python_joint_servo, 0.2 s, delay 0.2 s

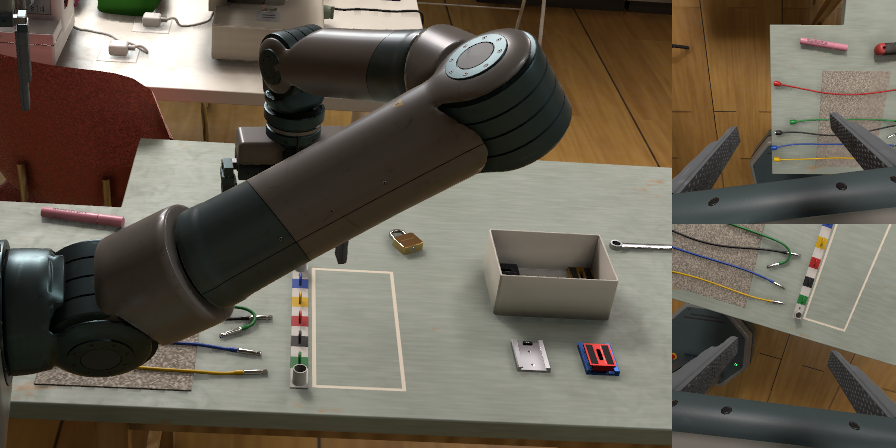R joints 19 126 -16 135 120 -71 29, 321 -461 956, 0 0 -100, 0 -100 0, 128. L joints 109 2 -91 65 108 -98 64, 653 -64 1007, 0 0 -100, 0 -100 0, 128. Torso joints 553. Camera -818 -268 1725, 83 -18 -53, -17 -98 7
right.servo_j([0.329, 2.205, -0.279, 2.356, 2.087, -1.238, 0.501])
right.gripper.move(0.128)
left.servo_j([1.909, 0.034, -1.583, 1.126, 1.878, -1.712, 1.114])
left.gripper.move(0.128)
torso.move(0.553)

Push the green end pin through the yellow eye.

right.servo_j([0.225, 2.206, -0.239, 2.340, 2.063, -1.181, 0.632])
right.gripper.move(0.073)
left.servo_j([1.908, 0.034, -1.583, 1.124, 1.878, -1.714, 1.113])
